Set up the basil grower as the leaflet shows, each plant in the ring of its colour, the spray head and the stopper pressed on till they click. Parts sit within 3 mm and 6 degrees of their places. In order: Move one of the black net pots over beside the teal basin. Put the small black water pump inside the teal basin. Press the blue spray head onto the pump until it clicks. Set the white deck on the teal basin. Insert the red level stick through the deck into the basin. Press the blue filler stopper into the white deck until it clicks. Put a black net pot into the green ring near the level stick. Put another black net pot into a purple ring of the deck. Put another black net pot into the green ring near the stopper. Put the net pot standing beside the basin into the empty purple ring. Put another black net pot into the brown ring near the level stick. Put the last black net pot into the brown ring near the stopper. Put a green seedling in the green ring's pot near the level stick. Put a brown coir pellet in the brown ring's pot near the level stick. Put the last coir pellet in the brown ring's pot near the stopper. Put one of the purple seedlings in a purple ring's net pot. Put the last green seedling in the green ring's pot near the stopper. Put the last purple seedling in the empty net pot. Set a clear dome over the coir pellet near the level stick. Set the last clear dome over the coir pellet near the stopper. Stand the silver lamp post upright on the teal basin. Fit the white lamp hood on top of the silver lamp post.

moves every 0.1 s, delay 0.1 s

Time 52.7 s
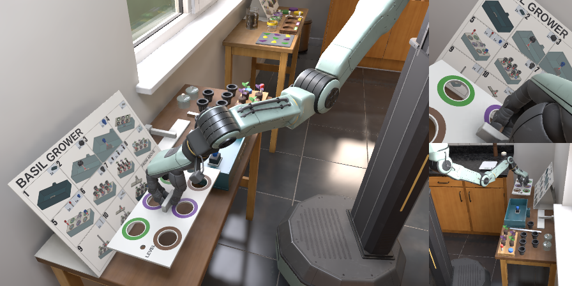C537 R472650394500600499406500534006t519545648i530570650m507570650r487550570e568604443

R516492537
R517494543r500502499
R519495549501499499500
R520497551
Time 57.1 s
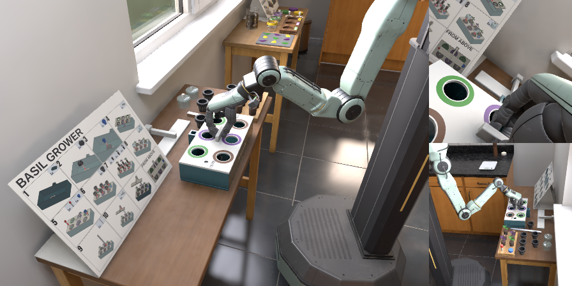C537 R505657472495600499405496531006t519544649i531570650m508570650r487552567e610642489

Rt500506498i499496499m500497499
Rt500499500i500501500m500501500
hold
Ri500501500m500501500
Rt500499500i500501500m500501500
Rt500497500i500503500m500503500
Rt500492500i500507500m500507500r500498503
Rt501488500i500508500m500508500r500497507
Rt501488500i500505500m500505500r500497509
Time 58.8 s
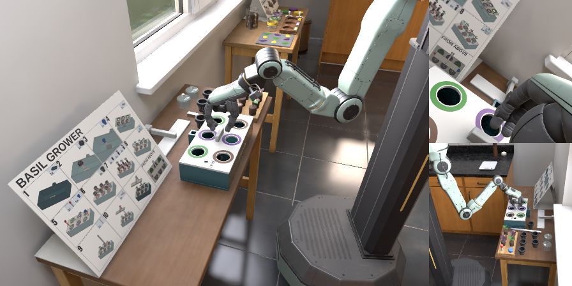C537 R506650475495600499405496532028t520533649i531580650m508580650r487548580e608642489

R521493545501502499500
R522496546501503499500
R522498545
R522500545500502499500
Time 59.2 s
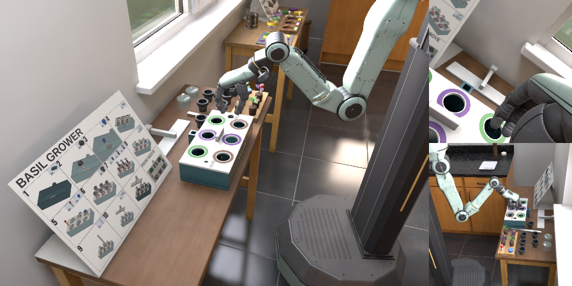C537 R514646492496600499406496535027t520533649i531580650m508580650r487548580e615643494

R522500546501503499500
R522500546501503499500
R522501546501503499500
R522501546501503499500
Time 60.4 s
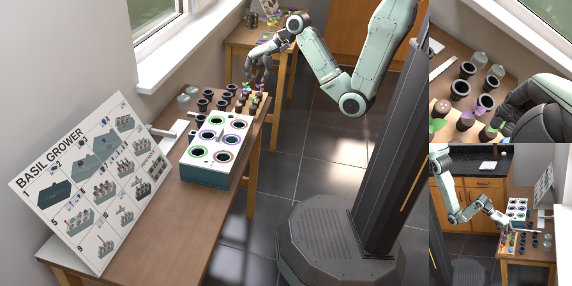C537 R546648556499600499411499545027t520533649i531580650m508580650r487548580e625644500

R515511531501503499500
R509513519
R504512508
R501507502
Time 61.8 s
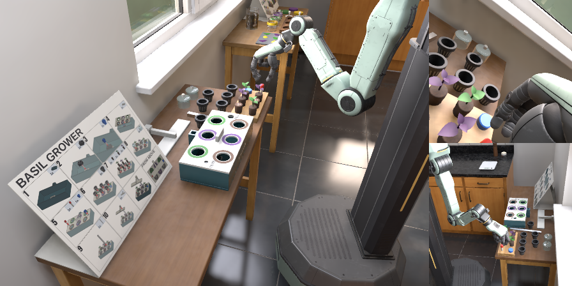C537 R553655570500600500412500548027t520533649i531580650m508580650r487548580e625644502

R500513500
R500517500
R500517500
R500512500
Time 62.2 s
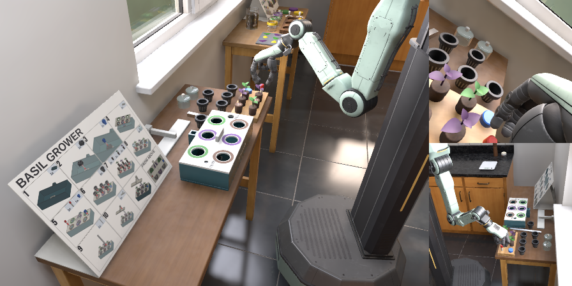C537 R553660570500600500412500548027t520533649i531580650m508580650r487548580e626644500

R500508500
hold
hold
hold
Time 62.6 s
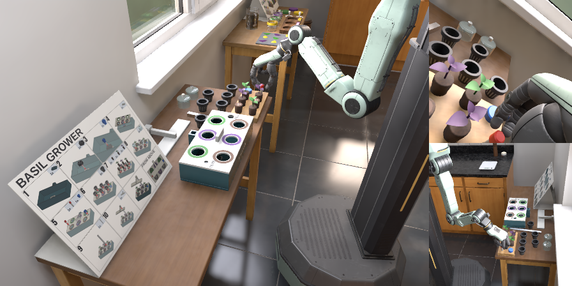C537 R553664570500600500412500548027t520533649i531580650m508580650r487548580e628644498

R500500500
Rt500501500i500498500m501498500
Rt500505500i500494500m501495500
Rm500495500
Rt500504500i500494500m500495500
Rt500504500i500494500m500495500
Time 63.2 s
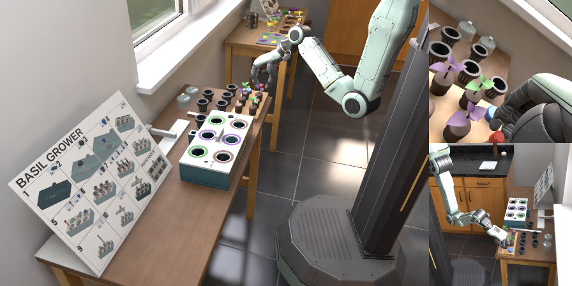C537 R553664570500600500412500548022t520535649i531576650m509577650r487548580e628644498

Rt500504500i500494500m500495500
Rt500504500i499494500m500495500
Rt500499500m500494500
Rt500502499i499498499m500499499
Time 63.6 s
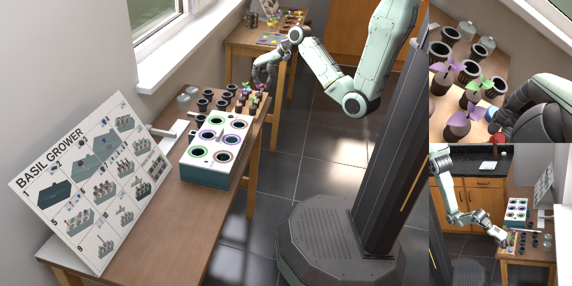C537 R553664570500600500412500548011t520540649i531569651m508570650r487548580e628644498

Rt500507498i499497498m500499498r500500498
Rt501513497i499496498m499498498r500500496
Rt501512497
R500498500i499495498m500496498r500500496
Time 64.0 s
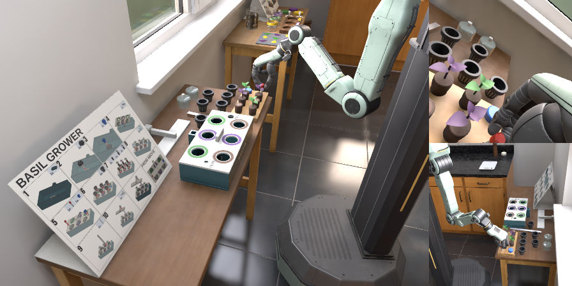C537 R553664570500600500412500548009t519540648i531568650m508570649r487548578e628644498

R500489500t501509497i499494498m500495498r500500497
R500477500r500500497
R499464499r500501497
R498455496499499500500
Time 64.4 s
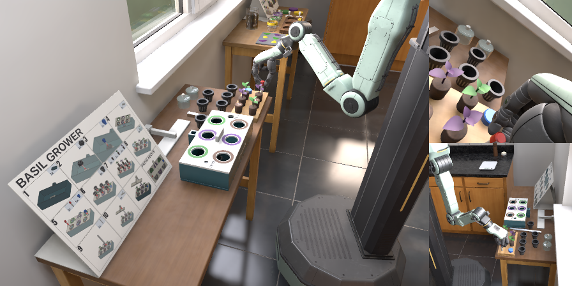C537 R553658570500600501412500548008t519541648i531568650m508569649r487548573e626644500

R495452490499498500500r500501497
R492454482
R486467470500498499500r500501497
R481482459
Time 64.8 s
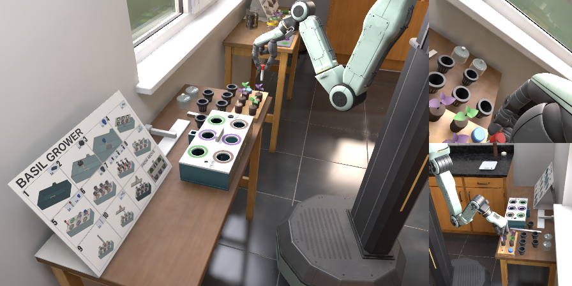C537 R551638566499600500412499547008t519541648i531568650m508569649r487549570e618642509

R479493453499498500500
R479499452499498500500r500502499
R479501452499498500500
R478500452499498500500
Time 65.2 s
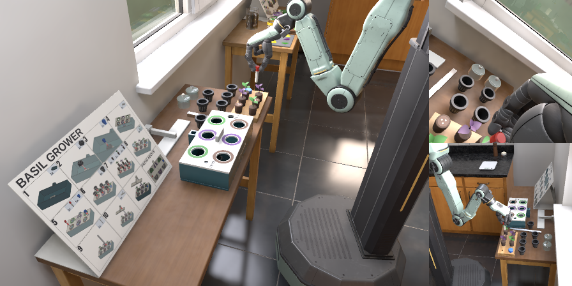C537 R542634546500600501411500545008t519541648i531568650m508569649r487551568e616643505

R478501452499498500500
R478501451499498501500
R479501452499498501500
R479500452499498500500
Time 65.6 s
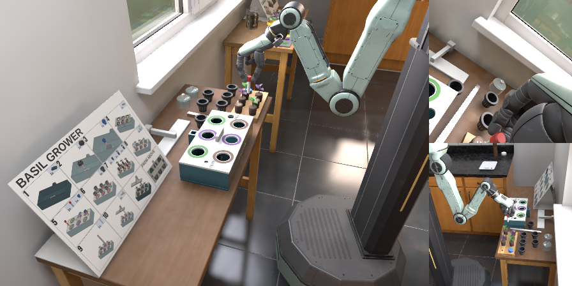C537 R533634527501600501410500543008t519541648i531568650m508569649r487552567e614643500

R479500452499498500500
R478501452500498500500
R478501452500498500500
R479501452499497501500
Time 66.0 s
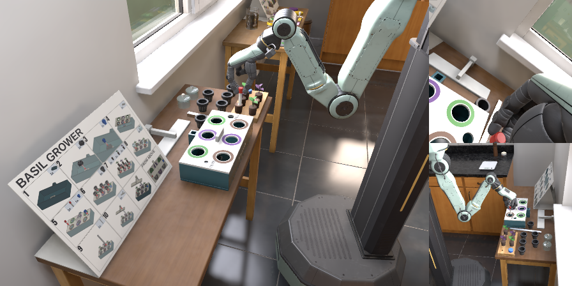C537 R524634505501600501408500540008t519541648i531568650m508569649r487552567e608642495

R479501453
R479500453499498500500
R478500452499498500500
R478501452
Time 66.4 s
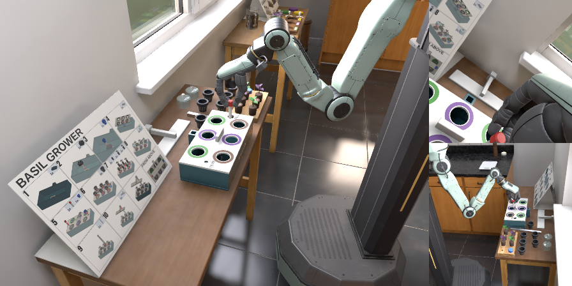C537 R514634484500600501407500538008t519541648i531568650m508569649r487552567e600639488

R479501452499498501500
R479500453
R479501453499498500500
R479503454500498500500
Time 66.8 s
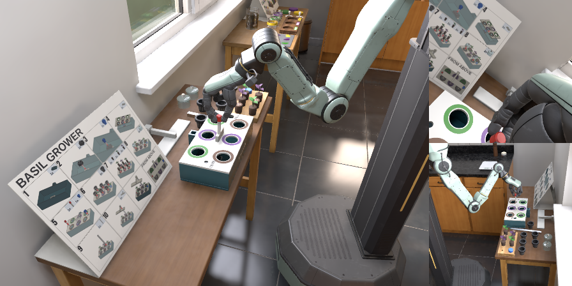C537 R504635462500600501406500535008t519541648i531568650m508569649r487552567e591635478

R482509460500498501500
R486514469499498501500
R493516484
R497515496
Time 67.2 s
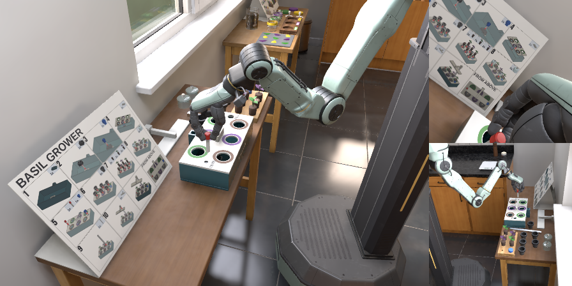C537 R495639441501600501405500532008t519541648i531568650m508569649r487552567e586631470

R499509501
R500503501
hold
hold
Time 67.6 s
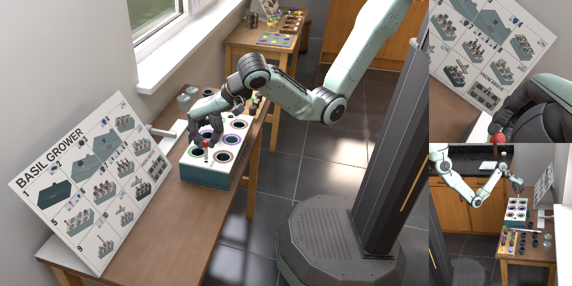C537 R494643440500600500405500532008t519541648i531568650m508569649r487552567e587631471

hold
hold
R501500501
hold
hold
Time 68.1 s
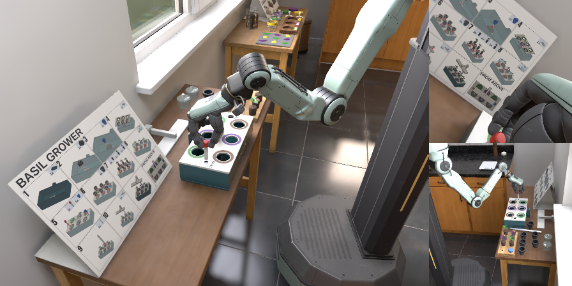C537 R494643440500600500405500532008t519541648i531568650m508569649r487552567e588632471

hold
R499504499502500500500
R498509499504500500500
R499513499
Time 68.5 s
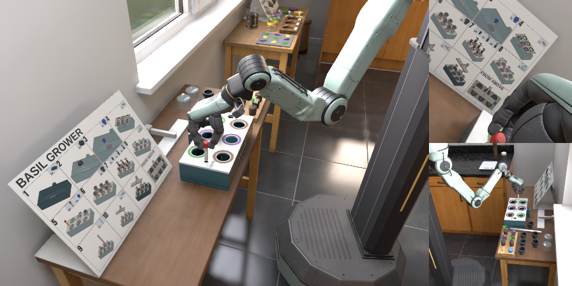C537 R494644440500600502405499532008t519541648i531568650m508569649r487552567e588632471

R500515499501500500500
R500519500
R500521500
R501520500
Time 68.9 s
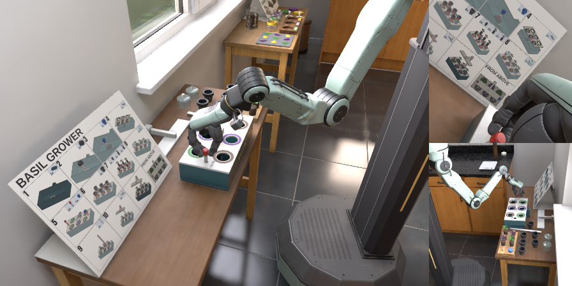C537 R494652440500600504405499532008t519541648i531568650m508569649r487552567e590633471

R501515500
R500507500
hold
hold
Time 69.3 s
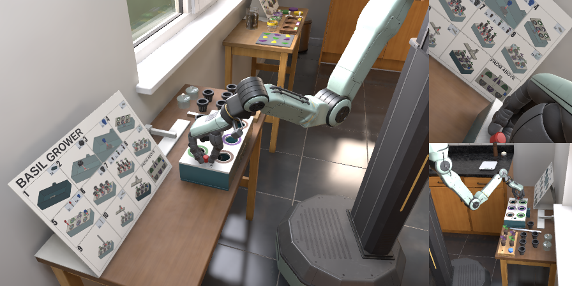C537 R494657440500600504405499532008t519541648i531568650m508569649r487552567e592634473

Rt501505499i499497499m500498499
Rt500499500i500499500m500499500
Ri500501500m500501500
Ri500501500
Rt500500499i500502500m500502500
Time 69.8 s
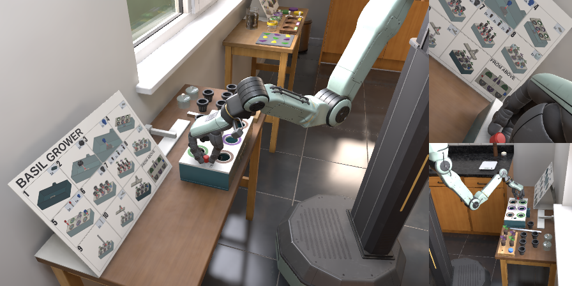C537 R494657440500600504405499532011t519539648i531568650m508569650r487552567e592634473

Rt500499500i500502500m500502500
Rt500495500i500506500m500506500r500500501
Rt500491501i500513500m500510500r500498505
Rt500489500i500517499m500511500r500499506
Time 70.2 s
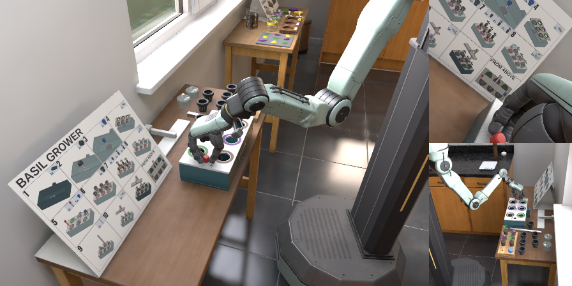C537 R494657440500600504405499532015t519538648i531571650m508573650r487552567e592634473

Ri499516499m500508500r500499506
Rt500495500i500507500r500499506
Ri500499500r500498505
R500494500i500495500r500498505
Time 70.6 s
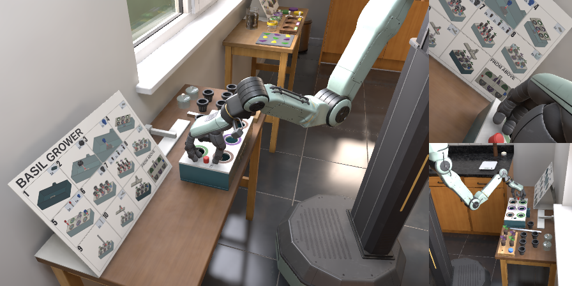C537 R494657440500600504405499532040t519528648i530589649m508584650r487550575e592634473

R500484501i500496500
R503478511t501501500
R509478528500501500500
R514483542500502499500
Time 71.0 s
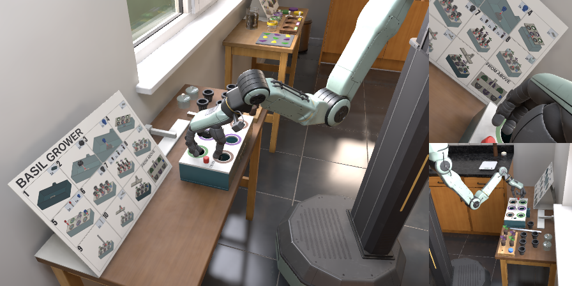C537 R494652441500600504405499532039t519526649i531585649m508584650r487548580e591634473

R516488548500502499500t500501500
R516492550500502500500
R516494550500502500500
R516495550500502499500
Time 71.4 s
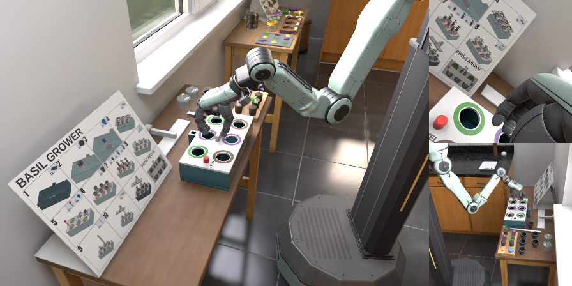C537 R500645459500600504406499534038t520527649i531584649m508584650r487548580e596637481

R516495550500502499500
R516496551500502500500
R517496551500502500500
R517496550
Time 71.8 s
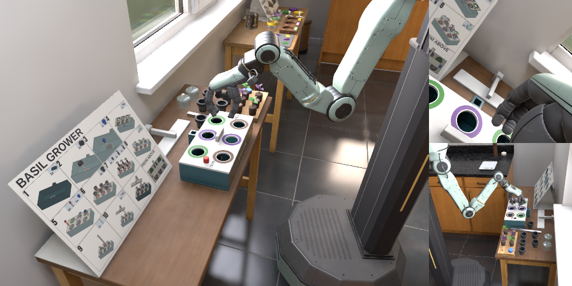C537 R509643485500600502407499537037t520528649i531584649m508584650r487548580e603640490

R516496550501502499500
R516497550500503500500
R517498550500502500500
R516498550501502500500
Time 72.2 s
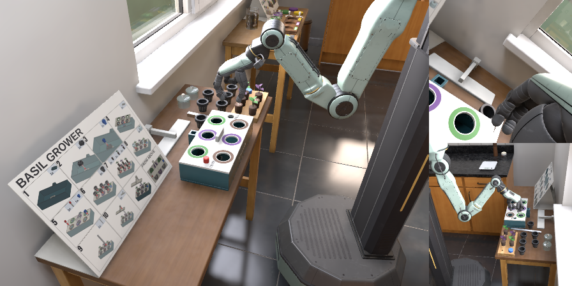C537 R516641507500600501408499540037t520528649i531584649m508584650r487548580e609642496

R516498550501502500500
R516500550500502499500
R516501550500502499500
R516503550501502500500
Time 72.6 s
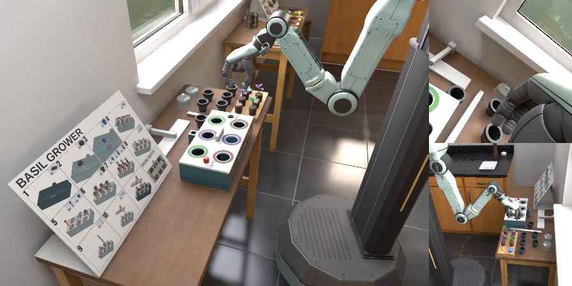C537 R523641527500600501409500542037t520528649i531584649m508584650r487548580e612642501

R517505549501503500500
R517508549
R516511549500502500500
R515516547500502500500
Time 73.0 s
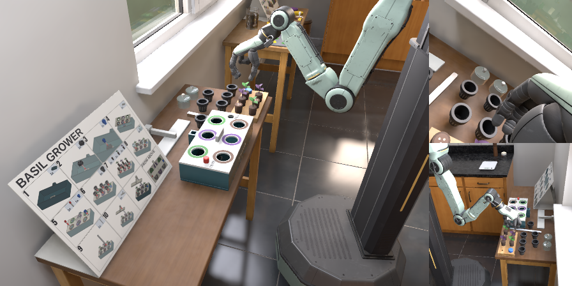C537 R531643552500600501410500545037t520528649i531584649m508584650r487548580e614642506

R514523544501502500500
R512529536501502500500
R508532524500502500500
R504530513
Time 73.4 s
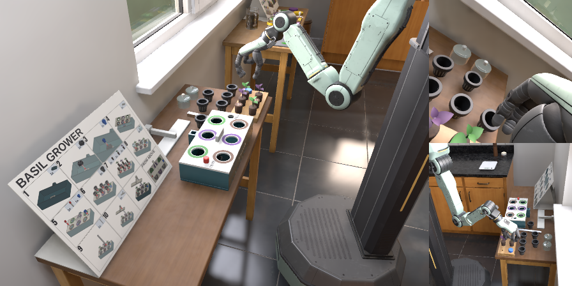C537 R538653572500600500412500547037t520528649i531584649m508584650r487548580e616642510

R502523505501501500500
R500514500
hold
hold
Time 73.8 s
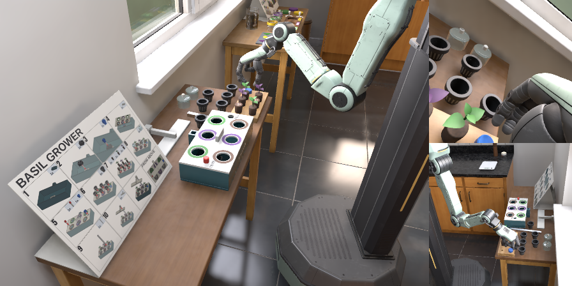C537 R539663575500600500412500548037t520528649i531584649m508584650r487548580e619643507

hold
hold
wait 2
R499500499
hold
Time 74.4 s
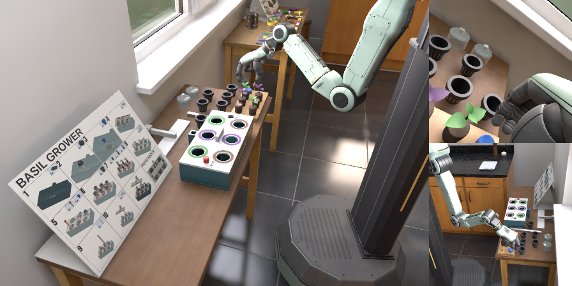C537 R539663575500600500412500548037t520528649i531584649m508584650r487548580e619643507

hold
hold
R501510500
R501519501
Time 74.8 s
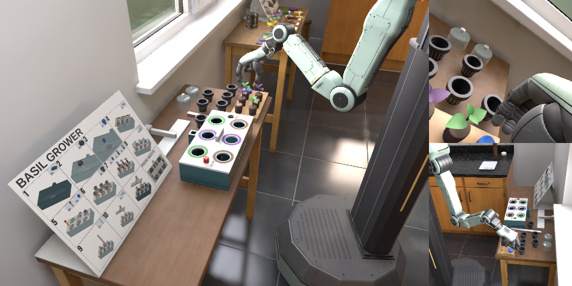C537 R538664575500600500412500548037t520528649i531584649m508584650r487548580e619643507

R501518500
R500512500
R500507500
hold
